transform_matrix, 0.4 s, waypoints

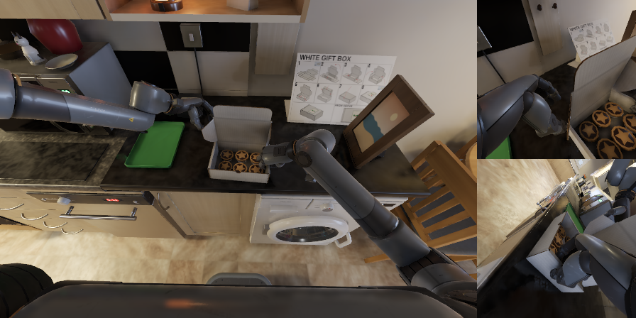R 512 -105 47, 33 1 -94, 10 99 5, 3, tips 16 39 122, 25 59 124, 6 59 123, -14 43 56. L 620 123 158, -9 -45 -89, -94 34 -8, 44, tips 16 -17 124, 26 -77 125, 6 -78 125, -13 -40 66. Base. Head 1 52. Camera 120 4 590, 61 1 -79, 1 -100 0
right matrix: -0.938 0.102 0.332 0.512 0.111 0.994 0.009 -0.105 -0.329 0.045 -0.943 0.047; gripper: 0.003; thumb: 0.016 0.039 0.122; index: 0.025 0.059 0.124; middle: 0.006 0.059 0.123; ring: -0.014 0.043 0.056
left matrix: -0.339 -0.937 -0.085 0.620 -0.828 0.340 -0.446 0.123 0.446 -0.080 -0.891 0.158; gripper: 0.044; thumb: 0.016 -0.017 0.124; index: 0.026 -0.077 0.125; middle: 0.006 -0.078 0.125; ring: -0.013 -0.040 0.066
base: 0.000 0.000 0.000
head: 0.014 0.914

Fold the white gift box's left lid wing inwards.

right matrix: -0.945 0.103 0.311 0.512 0.109 0.994 0.004 -0.108 -0.309 0.037 -0.950 0.033; gripper: 0.000; thumb: 0.021 0.066 0.109; index: 0.024 0.044 0.118; middle: 0.006 0.046 0.117; ring: -0.013 0.043 0.056
left matrix: -0.450 -0.871 -0.198 0.603 -0.731 0.487 -0.477 0.085 0.512 -0.070 -0.856 0.159; gripper: 0.010; thumb: 0.019 -0.040 0.119; index: 0.025 -0.065 0.123; middle: 0.006 -0.065 0.122; ring: -0.013 -0.040 0.064
base: 0.000 0.000 -0.001
head: 0.020 0.906
